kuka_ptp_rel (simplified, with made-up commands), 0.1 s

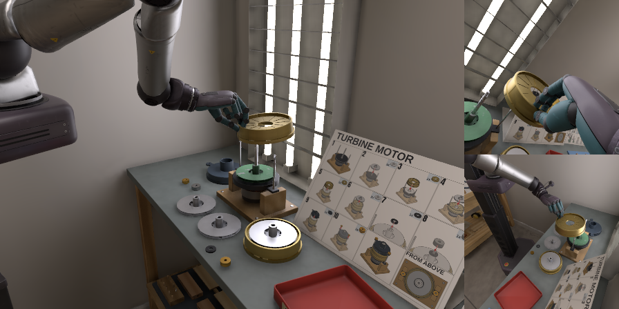R joints 67 72 54 127 11 -80 -51, 517 -198 299, 44 -33 -84, 66 -51 55, 0, tips 15 39 124, 24 53 125, 6 55 125, -10 42 56, -22 42 51. Torso joints 907. Base. Camera -192 -754 572, 72 59 -37, 63 -78 -1

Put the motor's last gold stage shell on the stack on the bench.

PTP_REL {A1 1.19, A2 2.17, A3 -3.00, A4 -0.84, A5 -3.54, A6 -0.31, A7 1.47}
SET_torso({t1 1.0})
